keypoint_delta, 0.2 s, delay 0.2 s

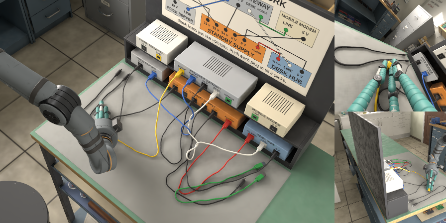R -194 1237 947, -12 34 93, -5 -94 33, 17. Base. Camera 1257, 3 80 60, 100 -4 0

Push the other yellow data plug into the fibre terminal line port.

R500462501499487504500519493
